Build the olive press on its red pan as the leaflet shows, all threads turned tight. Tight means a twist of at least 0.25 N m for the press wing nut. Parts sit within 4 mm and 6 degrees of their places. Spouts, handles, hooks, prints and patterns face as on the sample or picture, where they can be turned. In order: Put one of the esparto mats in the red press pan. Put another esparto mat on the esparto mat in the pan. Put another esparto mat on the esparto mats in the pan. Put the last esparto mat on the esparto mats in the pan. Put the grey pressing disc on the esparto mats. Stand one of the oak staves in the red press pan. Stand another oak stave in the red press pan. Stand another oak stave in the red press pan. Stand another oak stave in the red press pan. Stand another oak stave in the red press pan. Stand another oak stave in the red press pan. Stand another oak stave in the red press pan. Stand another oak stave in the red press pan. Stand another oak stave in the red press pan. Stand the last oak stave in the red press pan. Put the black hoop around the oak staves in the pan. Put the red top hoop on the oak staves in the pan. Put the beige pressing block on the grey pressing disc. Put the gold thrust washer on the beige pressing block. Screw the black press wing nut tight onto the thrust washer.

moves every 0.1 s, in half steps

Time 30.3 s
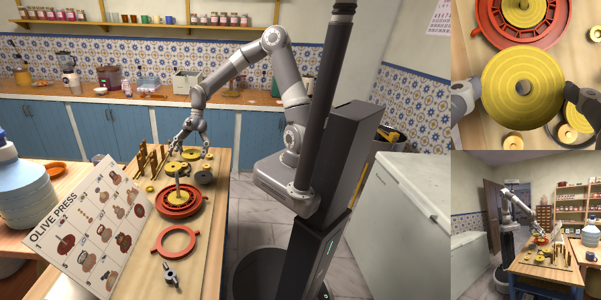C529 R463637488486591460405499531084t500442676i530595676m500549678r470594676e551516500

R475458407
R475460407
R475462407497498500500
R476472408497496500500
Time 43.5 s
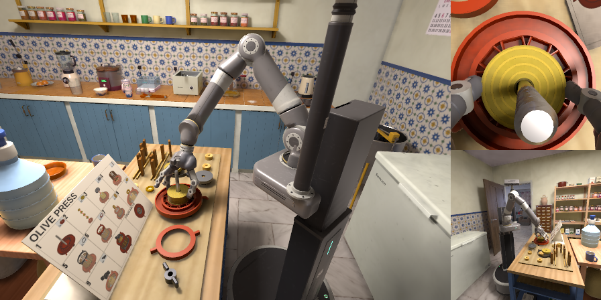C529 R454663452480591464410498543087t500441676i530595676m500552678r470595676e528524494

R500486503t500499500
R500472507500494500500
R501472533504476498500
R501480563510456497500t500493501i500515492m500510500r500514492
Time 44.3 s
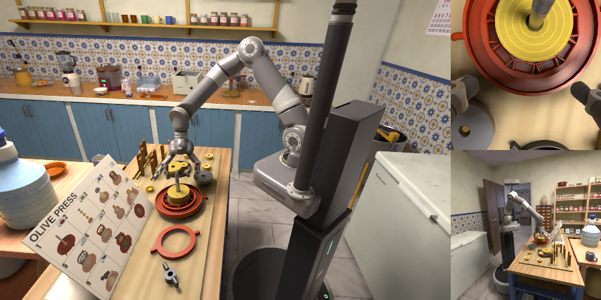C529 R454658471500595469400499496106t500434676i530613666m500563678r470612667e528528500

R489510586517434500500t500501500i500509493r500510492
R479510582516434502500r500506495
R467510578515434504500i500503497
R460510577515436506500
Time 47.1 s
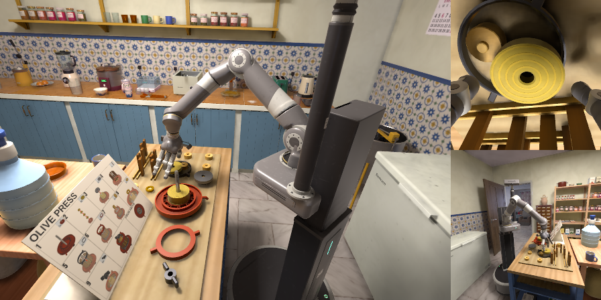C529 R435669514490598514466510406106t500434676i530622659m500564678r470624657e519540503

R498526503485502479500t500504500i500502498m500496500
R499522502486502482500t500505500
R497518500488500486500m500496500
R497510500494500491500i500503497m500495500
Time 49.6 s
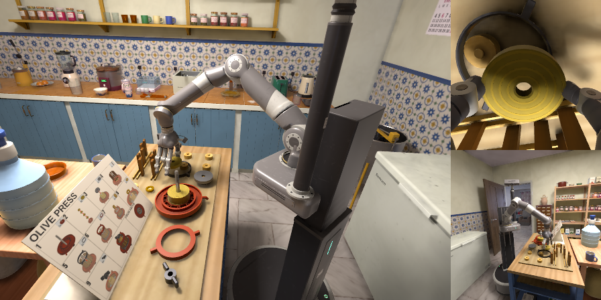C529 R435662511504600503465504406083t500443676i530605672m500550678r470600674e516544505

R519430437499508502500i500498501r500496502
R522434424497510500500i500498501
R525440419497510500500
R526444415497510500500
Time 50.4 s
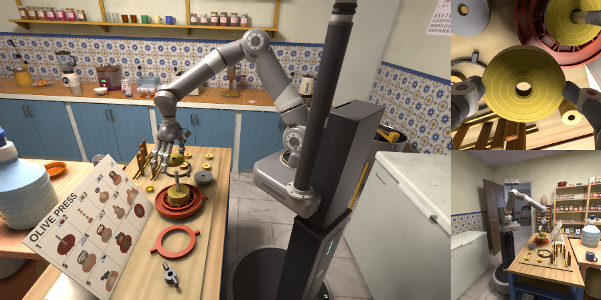C529 R446636474501600500451501413083t500443676i530601674m500550678r470595676e530520488

R527448413499510502500
R527452413497510500500
R525464416497510500500
R523480422497508500500
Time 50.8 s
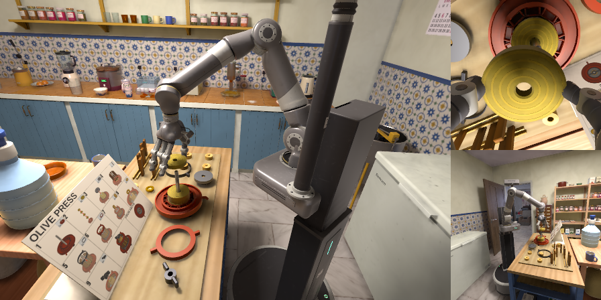C529 R452627455500600499444499417083t500443676i530601674m500550678r470595676e536512479

R516502447497506500500
R507518478
R501518496
R499506502500500500500
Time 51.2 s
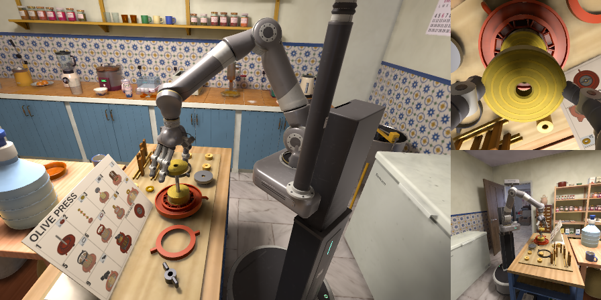C529 R453630450500600499442499418083t500443676i530601674m500550678r470595676e536511476

hold
hold
R500508500
R501516498
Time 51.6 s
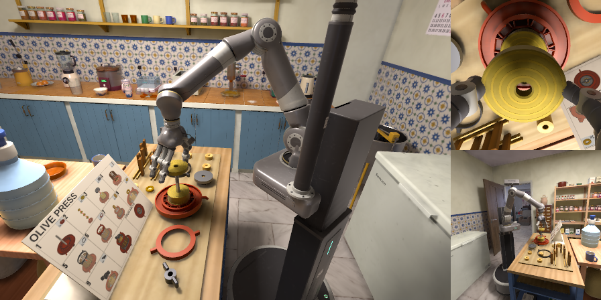C529 R453631450500600499442499418083t500443676i530601674m500550678r470595676e535512476

R503520500500500503500
R502520501
R502522501
R500526500
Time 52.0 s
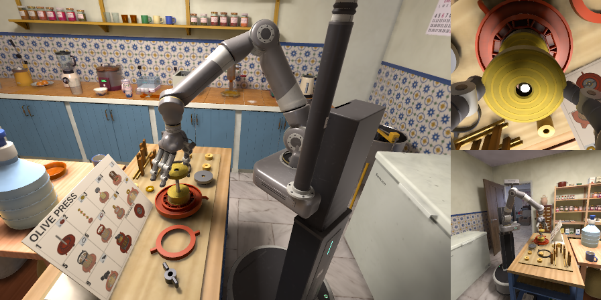C529 R454636450498600499442498418083t500443676i530601674m500550678r470595676e534513477

R500542500
R500558500
R500570500
R500572500
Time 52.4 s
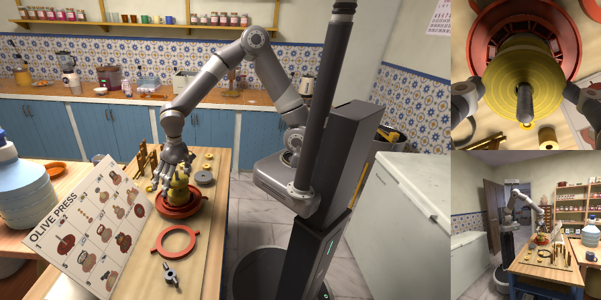C529 R453649450499600499442499418083t500443676i530601674m500550678r470595676e527517479

R501558498
R501542498
R502528501
R502518501
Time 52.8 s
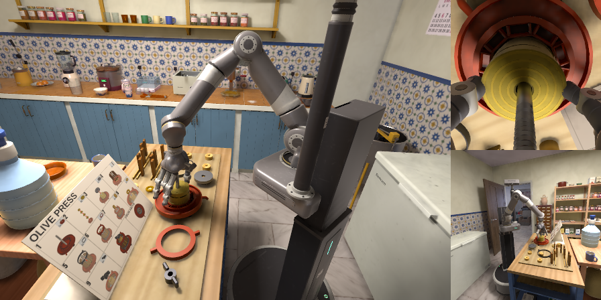C529 R453658450499600499442498418083t500443676i530601674m500550678r470595676e521522480

R502510501
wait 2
R500498500
Rt500508500i500499500m500487499r500499500
R500498500t500503500m500496500r500499500
R500496500t500499500i500501500m500501500r500501500
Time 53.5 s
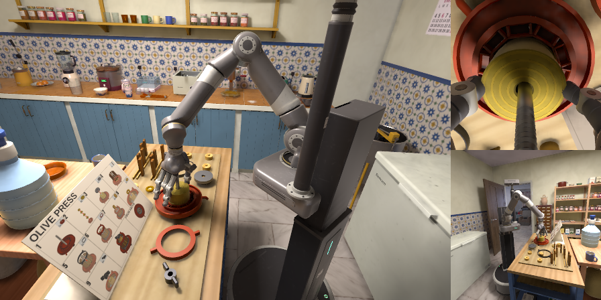C529 R454659450498600499442498418084t500443676i530600674m500550678r470594676e521522480

Rt500498500i500501500m500502500r500501500
R500496500t500496500m500503500
R500482500t500495500m500503500
R501466506498502499500t500491500i500511493m500511500r500514492
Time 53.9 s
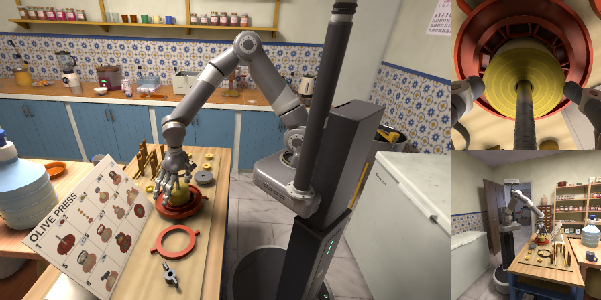C529 R453657450498600499442498418090t500440676i530601674m500554678r470596676e522521480

R502456534498512496500t500494500i500513492m500509500r500517491
R502456564495522494500t500495500i500513491m500509500r500517490
R503480590490530490500i500511492r500516489
R510508604490538487500r500512491
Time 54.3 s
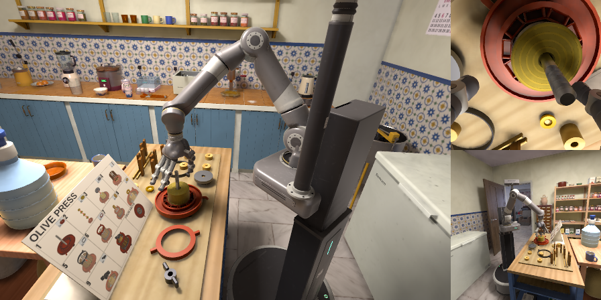C529 R454649462502600495431498428107t500433676i530613666m500564678r470615665e528519485

R523522607487542488500i500508494r500509492e517524565
R542524598486542489500e530520564
R563524586486540492500i500505496r500504496
R575526573486538492500i500505496r500505496
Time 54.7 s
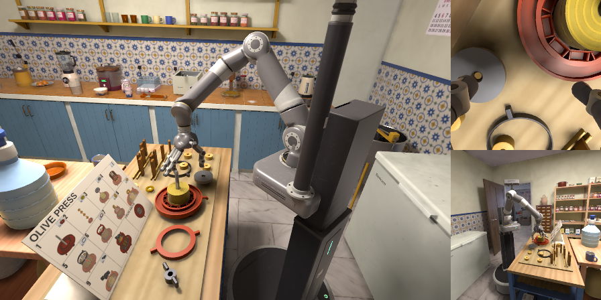C529 R463654484507598483411498454108t500433676i530620661m500565678r470620662e534523498

R574534562488534493500i500505496
R565542550489528494500
R543542529492518497500
R519536511498508499500
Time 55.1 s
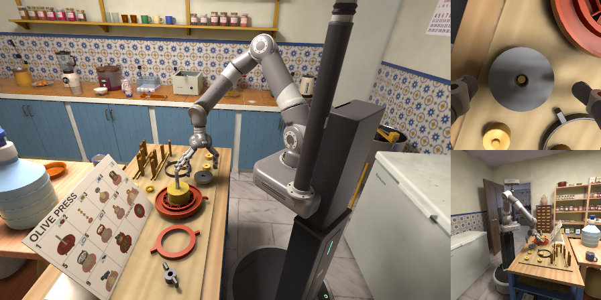C529 R477663495506596473403498474108t500433676i530624658m500565678r470625657e542526507

R503522502
hold
hold
hold
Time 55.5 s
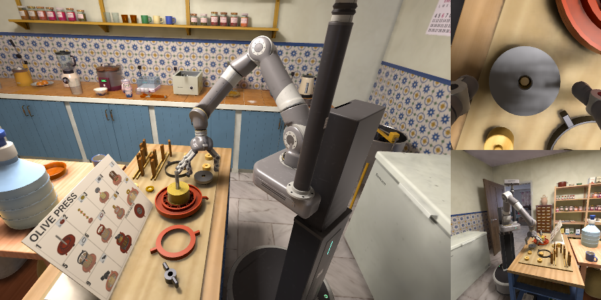C529 R477666495506596473403499475108t500433676i530624657m500565678r470625657e541527508

R501508498
R501520498
R500528500
R499530502t500504500m500497500
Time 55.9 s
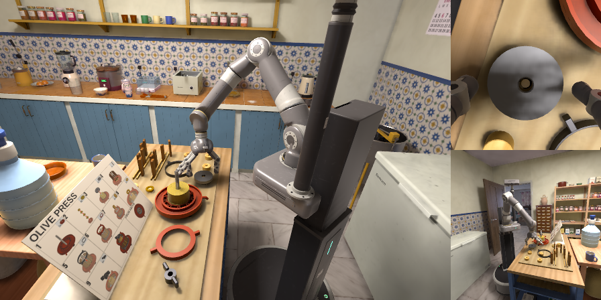C529 R477669495506596473403499475108t500433676i530624657m500565678r470625657e539529509

R500528500t500505500m500496500
R500522500
R500512500t500503500m500496500
Rt500502500m500496500
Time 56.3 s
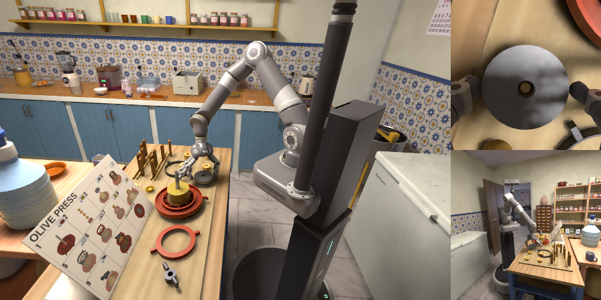C529 R477674495506596473403499475100t500437676i530624657m500561678r470625657e537532511

Rt500502500m500496500
Rt500503500m500496500
Rt500503500m500496500
Rt500504500m500495500
Rt500502500r500499501
Rt500508500i500496503m500487499r500496503
Rt500514500i500493506m500478498r500493506
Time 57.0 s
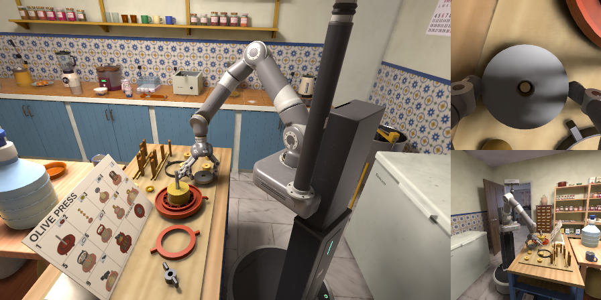C529 R477674495506596473403499475093t500440676i530623658m500556678r470624658e537532511

Rt500515500i500493506m500477498r500493506
Rt500517499i500492506m500475497r500492506
R502496501i500492506r500492506
R502482501i500492506r500492506
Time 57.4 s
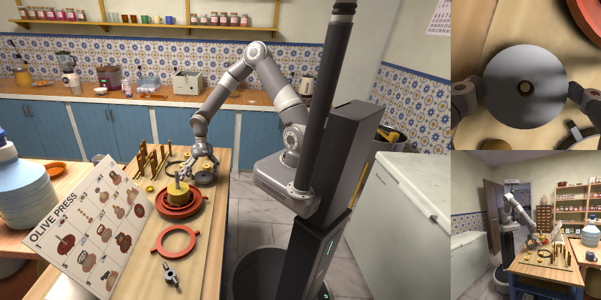C529 R477674495506596473403499475090t500441676i530614666m500555678r470614666e537532511

R500462497i500492505m500475497r500492505
R496436492i500492505r500492505
R492412484i500493504r500493504
R483404470i500493504r500493504
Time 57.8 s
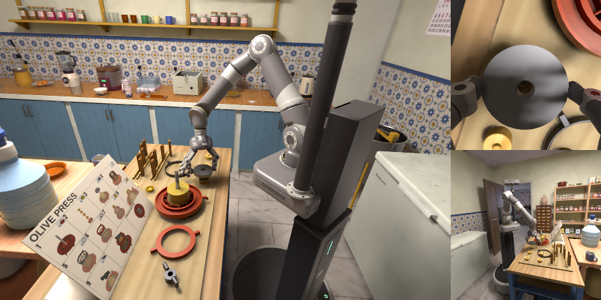C529 R477664494505596473403499475090t500441676i530606671m500555678r470606671e542524505

R474408454
R467418441i500495502r500495502
R463426433
R459434425i500497501r500497501
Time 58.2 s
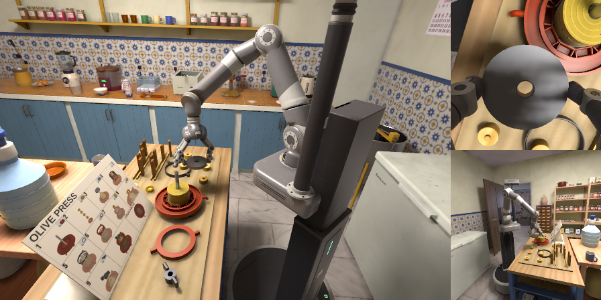C529 R469642481505596474403499475090t500441676i530598675m500555678r470599675e544516494

R457440421i500496502r500496502
R455444419
R453448418e479498477
R455460419
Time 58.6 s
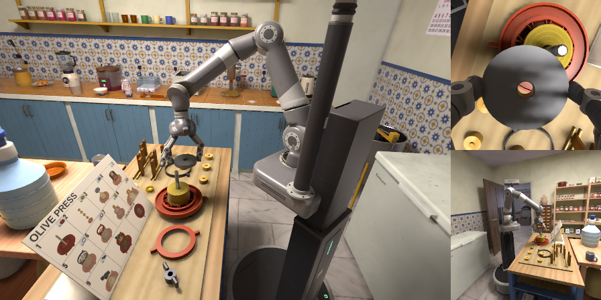C529 R459630463506596474403499475089t500442676i530595676m500555678r470595676e540513487

R459476427
R474502451
R488520479
R498516496
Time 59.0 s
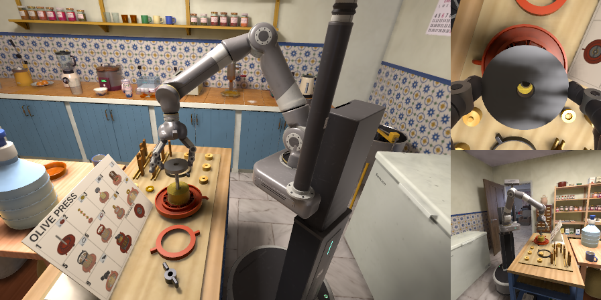C529 R453630451506596474403499475089t500442676i530594677m500555678r470595677e534515484

R500504500
hold
hold
R502506501500500503500
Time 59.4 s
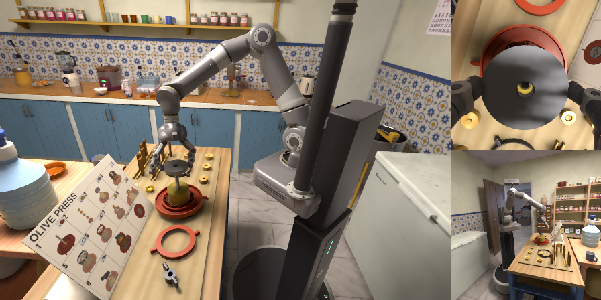C529 R453630451506596473403499475089t500442676i530594677m500555678r470595677e534516485

R503514500504500505500
R503518500
R500520500
R499526502
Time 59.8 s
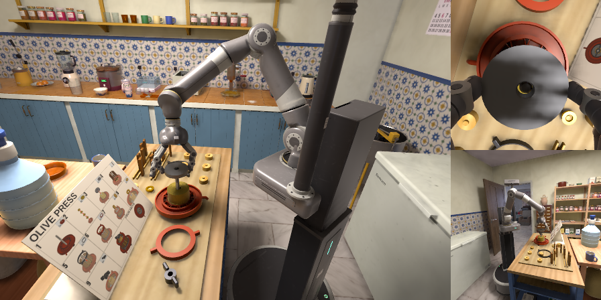C529 R453635451504597475403497475089t500442676i530594677m500555678r470595677e533516485

R502534501
R502552501
R500568500
R500564500
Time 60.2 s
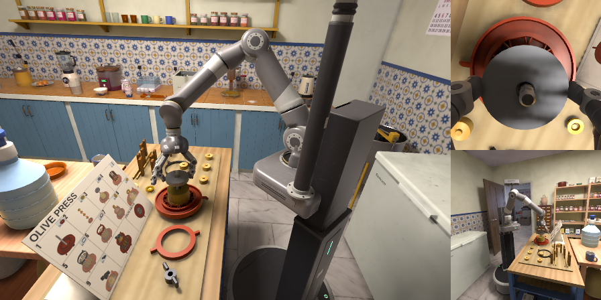C529 R453646451504597475403497475089t500442676i530594677m500555678r470595677e528521487

R500550500
R503534500
R503520500
R500508500
